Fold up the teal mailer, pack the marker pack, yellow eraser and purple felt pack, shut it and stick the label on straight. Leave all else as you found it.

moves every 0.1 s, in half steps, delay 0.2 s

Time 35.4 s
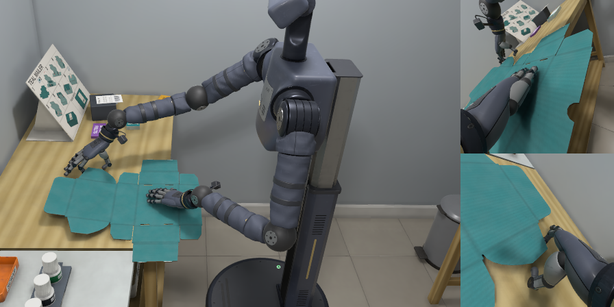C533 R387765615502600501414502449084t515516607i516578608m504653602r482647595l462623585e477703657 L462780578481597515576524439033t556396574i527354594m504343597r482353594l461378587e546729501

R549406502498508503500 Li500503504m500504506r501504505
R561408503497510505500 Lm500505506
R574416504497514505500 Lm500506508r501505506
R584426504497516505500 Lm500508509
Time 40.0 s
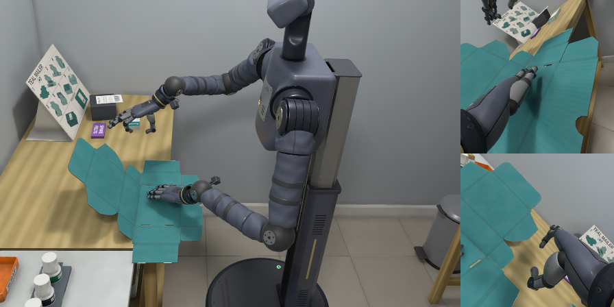C533 R428730626482598494407481468084t515516607i516578608m504653602r482647595l462623585e507705697 L462774578483598514575522437024t556396574i527358598m504357613r484357600l461379587e544728499

R595544460495502514500 L478498454499536497500m500488488
R592544456497502512500 L478500451500538500500m501489489
R590546452496500509500 L476500453500538500500
R585548449496500509500 L475500454501538498500
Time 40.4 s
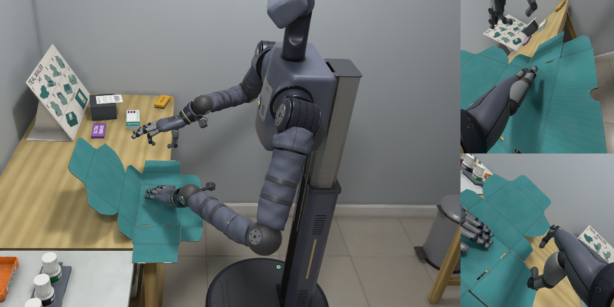C533 R449738618469595490410468471084t515516607i516578608m504653602r482647595l462623585e528712698 L459772570487598516559521422028t556396574i527357597m504351606r483355598l461378587e533719486

R582550447497500508500e582530457 L471500457501538498500m500499499
R580550443498500506500e577526453 L470500458500538500500
R577548443499500504500e577518451 L471500464500538500500
R572546447499500504500e574510451 L471498468501538498500
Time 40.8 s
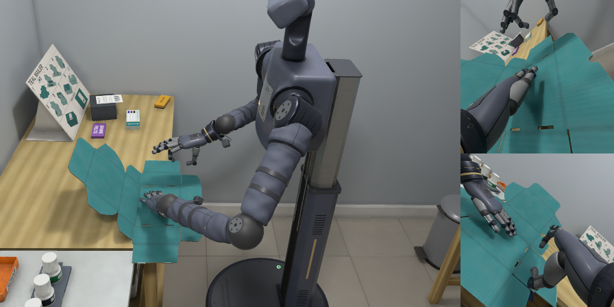C533 R467749607463592488412461472084t515516607i516578608m504653602r482647595l462623585e547720690 L454772560492598519535520409029t556396574i527357597m505347602r483355597l461378587e519705477

R557536459499500504500e559506463 L472498474501536498500
R541526472499500504500e538502475 L474504478500532500500
R519514486e519500489 L483524486500520500500
Re505500496 L490542493500510500500
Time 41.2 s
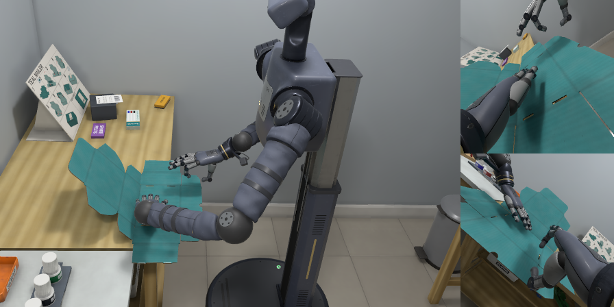C533 R481757597460591487414458472084t515516607i516578608m504653602r482647595l462623585e562723680 L448772553498598521509521403030t556396574i527357597m505346602r483355597l461378587e511704480

R500500500 L499550497
L500544500
L503532499l499499499
Li500502502m499504505r499501502l499500499
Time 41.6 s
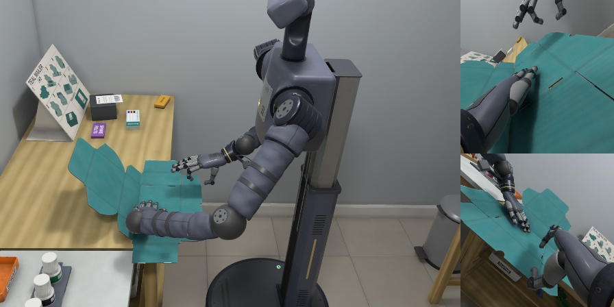C533 R483758596459590487414457472084t515516607i516578608m504653602r482647595l462623585e565723679 L446779552499597523502523403032t556396574i527355595m505344598r483354596l461378586e508707486

Li500503503
Li500504505r500503504
Li500504504m500506507r500504505l498500499
Lm500506508r500505505l498500499
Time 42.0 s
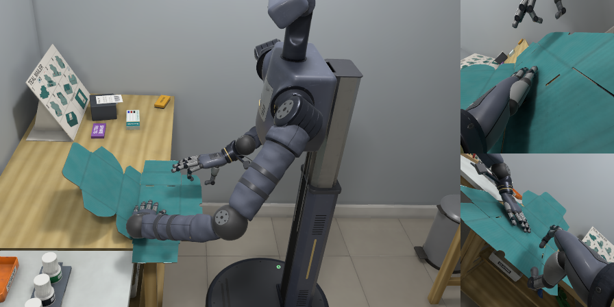C533 R483758596459590487414457472084t515516607i516578608m504653602r482647595l462623585e565723679 L446781552498597526501526403033t556396574i527354593m504342596r482352594l461377585e509708488

Li500504505m500507508r500505506l498500498
Li500506508m500508509l498500498
R496500502 L501518498i500505507m500508509r500505506l498500498
R488500507 L493518503m500509510l498500497
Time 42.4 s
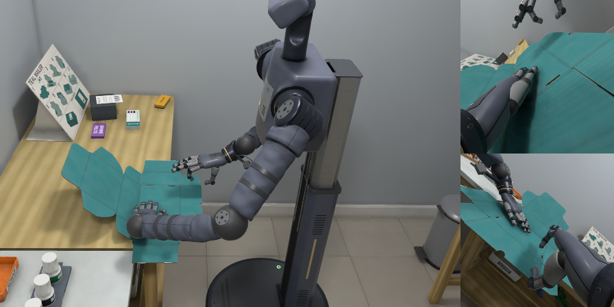C533 R483758596459590487414457472084t515516607i516578608m504653602r482647595l462623585e565723679 L446780552498597526501526403032t556396574i527354594m504343597r482353595l460377586e509709488

R481502511 L484518509i500505506l498499496
R477502513 L479520513m499509510r499505506l498499495
R478502514 L479520513i499505506m498509510r499505506
R486500510 L488520507r498506506
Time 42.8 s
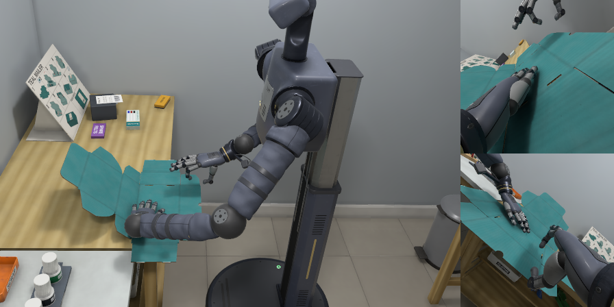C533 R481758597459590487414457472084t515516607i516578608m504653602r482647595l462623585e564723680 L444780554498596527501527404031t556396574i528355595m506344599r483354596l459377583e507709489

R492500504 L494520501m498510511l501501503
Lm497510511
L499520497i498505505m497511512
Ll501502503
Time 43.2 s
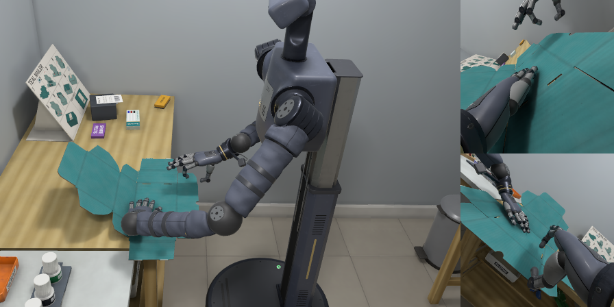C533 R479758599459590487414457472084t515516607i516578608m504653602r482647595l462623585e562722681 L442780555498596527500527404031t556396574i528355596m506345599r483355597l459376582e505709492

Li498505506m497512512r498505506l501501502
Li498507507m497512513r498505506
Ll500499500
R499504497 Li499506506m498513513
R509514487 Li499506506r499505504
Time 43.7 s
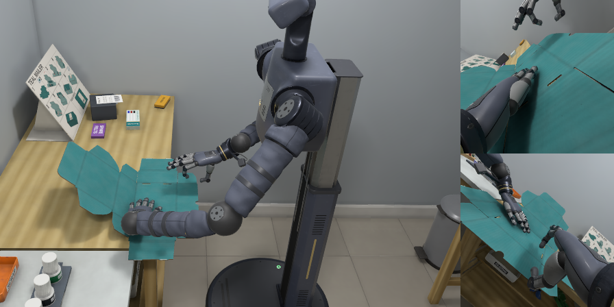C533 R479758599459590487414457472084t515516607i516578608m504653602r482647595l462623585e562722681 L442780556498596527500527404031t556396574i527356596m504345600r482355597l460378585e505709492

R518528476500502500500 Lr499504504
R518546473 Lr499504504
R508558477500502500500 Li499506506r499504504
R491558484
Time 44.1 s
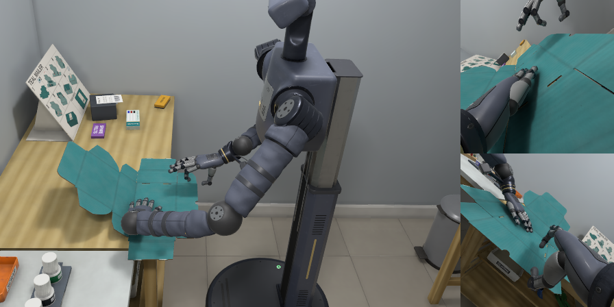C533 R481761596459590487414457473084t515516607i516578608m504653602r482647595l462623585e564723678 L442780556498596527501527404030t556396574i526357597m504346601r482356598l460377585e505709492

R475548490 Lm499513513
R457524495e465516488 Li500506507
R450498495e459514496
R462464499497500508500e479506503 Lm499514513
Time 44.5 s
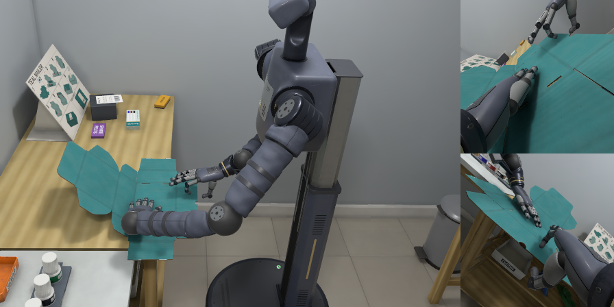C533 R480772593459590488414457474084t515516607i516578608m504653602r482647595l462623585e565726672 L442780556498596527501527404030t556396574i526357597m504346601r482356598l460377585e505709492

R478436500495500518500e503496507 Li500506506r500504505
R477422499494500523500e503496507
R459422496494500520500 Lr500504504
R433438496498500503500 Lm500514514r500503503
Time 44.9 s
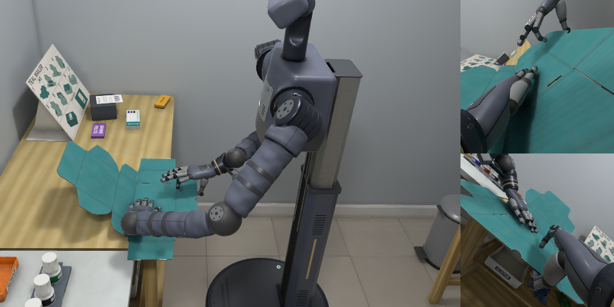C533 R473766592453587486417451474085t516515607i516578608m504653602r482647595l462623585e561727672 L441780556498596527501527404030t556396574i526357597m504346601r482356598l460377585e505709492

R415460493502502487500
R416484492508500474500e389518485 Lr501502503
R428502492512500465500e386512483
R438516495511500462500e395506477 Lm500515514r501503503
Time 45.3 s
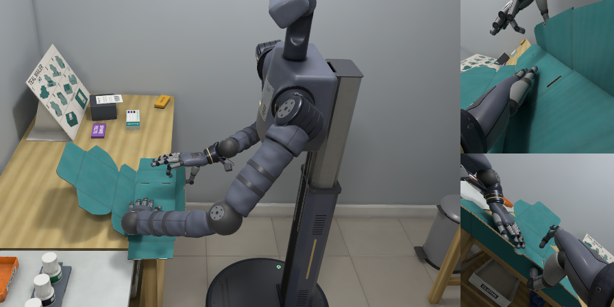C533 R461753591450585485418448476086t516514608i516578608m504653602r482647595l462623585e552729671 L441780556498596527501527404030t556396574i526357597m504346601r482356598l460377585e505709492

R444524494510498463500
R450530495508498474500 Li501505506
R457530495505500486500 Lr501502502
R479516498501500496500 Lm500515514
